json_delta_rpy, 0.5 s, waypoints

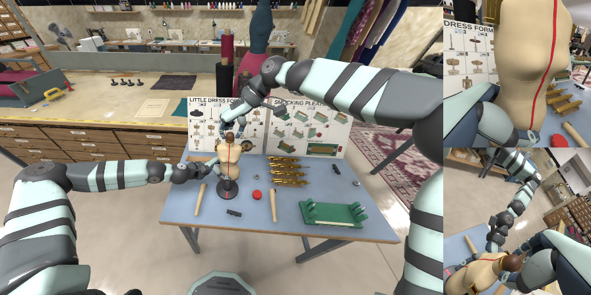R 490 7 325, 0 1 -100, -19 98 1, 18, tips 14 19 104, 12 61 105, 5 37 60, -8 34 53. L 489 3 141, -8 -84 -54, -100 10 -1, 54, tips 13 -9 105, 18 -77 107, 4 -74 106, -11 -73 102. Base. Head 5 44. Camera 136 7 620, 71 6 -70, 8 -100 0

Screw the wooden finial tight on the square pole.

{"right": {"position": {"x": 0.0, "y": 0.0, "z": 20.0}, "thumb": {"thumb_x": -1.1, "thumb_y": -0.7, "thumb_z": 0.0}, "index": {"index_x": -0.8, "index_y": 0.9, "index_z": -0.2}, "middle": {"middle_x": 0.0, "middle_y": -0.2, "middle_z": 2.6}, "ring": {"ring_x": 0.0, "ring_y": -0.4, "ring_z": 2.9}}, "left": {"position": {"x": 0.4, "y": -0.1, "z": 0.0}, "rotation": {"roll": -0.4, "pitch": 0.4, "yaw": 0.6}, "grip": 0.48, "thumb": {"thumb_x": -0.2, "thumb_y": -13.5, "thumb_z": -0.9}, "index": {"index_x": 0.0, "index_y": -0.2, "index_z": 0.1}, "middle": {"middle_x": -0.3, "middle_y": 9.0, "middle_z": -1.0}, "ring": {"ring_x": 1.2, "ring_y": 2.2, "ring_z": 0.0}}, "base": {"forward": -0.1, "left": -0.2, "turn_left": 0.0}}
